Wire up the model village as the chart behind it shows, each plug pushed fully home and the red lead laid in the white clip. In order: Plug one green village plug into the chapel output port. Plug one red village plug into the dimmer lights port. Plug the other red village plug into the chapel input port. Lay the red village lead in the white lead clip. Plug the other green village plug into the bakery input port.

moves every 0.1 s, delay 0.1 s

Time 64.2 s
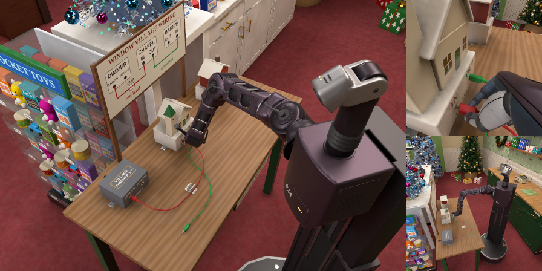C547 R478784505450584521558514580001t510530604i513550605m506538553r492536547l481535543e512685476

R496500500501503501500t508524489l500500499
R495500499501506501500
R494499500500505500500
R493499501500503500500
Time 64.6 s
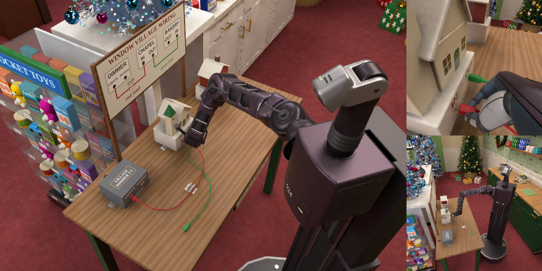C547 R477784505451584524562514577001t510531604i513550605m506538553r492536547l481535543e512685475

R493500502500502500500
R492501502
Rt510524489
R493500501501500501500
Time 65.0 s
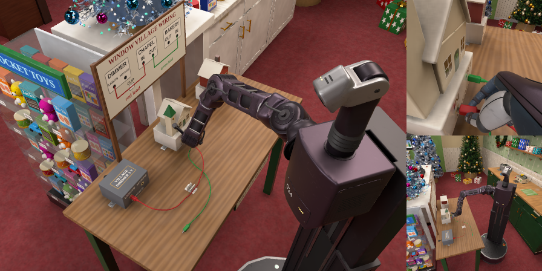C547 R477784506452584525564514576000t509531603i513550605m506538553r492536547l481535542e511686474

hold
hold
Rt512523489
hold
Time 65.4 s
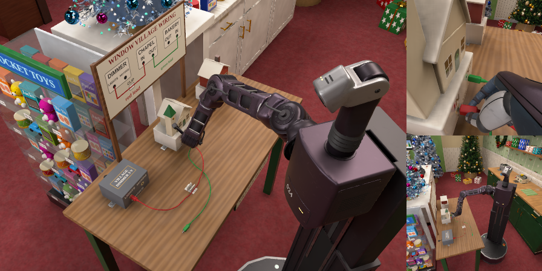C547 R477784506452584525564513576000t509531603i513550605m506538553r492536547l481535542e511686474

hold
R493501501500504501500t512524488i505474487
R494501500500507500500
R495500499500506500500
